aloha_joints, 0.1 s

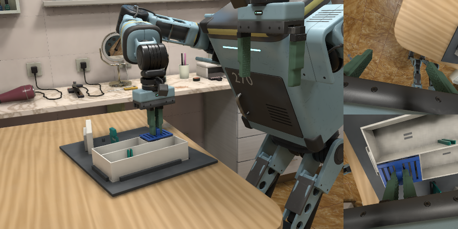R joints 133 13 -110 98 -76 73 -13, 466 -15 923, 0 0 -100, 100 5 0, 10. L joints 3 124 37 98 121 -94 27, 452 405 1133, 0 0 -100, 0 -100 0, 110. Torso joints 401. Base. Camera 926 882 1252, -48 -83 -27, -86 51 -4
[0.053, 2.157, 0.654, 1.707, 2.118, -1.639, 0.464, 1.00, 2.330, 0.228, -1.914, 1.710, -1.327, 1.272, -0.222, 0.09, 0.401, 0.000, 0.000, 0.000]

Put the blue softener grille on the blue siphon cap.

[0.053, 2.157, 0.654, 1.707, 2.118, -1.639, 0.464, 1.00, 2.318, 0.226, -1.921, 1.709, -1.338, 1.262, -0.218, 0.00, 0.401, 0.000, 0.000, 0.000]
